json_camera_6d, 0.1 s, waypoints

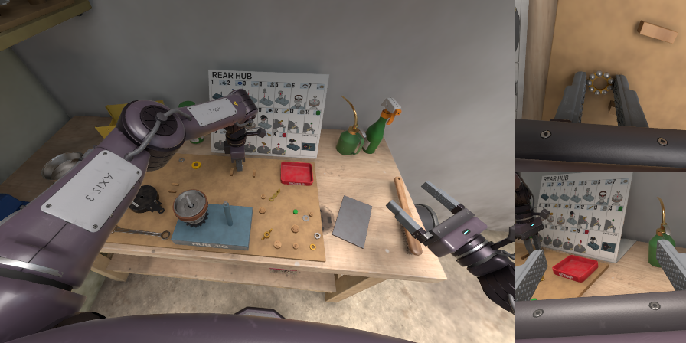R 358 58 478, -44 -70 56, 90 -34 28, 110. L -69 -27 790, 1 63 78, 10 77 -63, 27. Base. Camera 623, 0 -63 -78
{"right": {"position": [0.358, 0.058, 0.478], "rotation": [0.001, -0.630, -0.777, 0.897, -0.343, 0.279], "gripper": 0.110}, "left": {"position": [-0.069, -0.027, 0.790], "rotation": [0.995, -0.080, 0.059, 0.099, 0.771, -0.629], "gripper": 0.027}, "base": [0.000, 0.000, 0.000]}

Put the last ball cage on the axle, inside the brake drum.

{"right": {"position": [0.357, 0.058, 0.478], "rotation": [0.001, -0.630, -0.777, 0.897, -0.343, 0.279], "gripper": 0.110}, "left": {"position": [-0.069, -0.033, 0.781], "rotation": [0.996, -0.070, 0.058, 0.091, 0.769, -0.633], "gripper": 0.026}, "base": [0.000, 0.000, 0.000]}
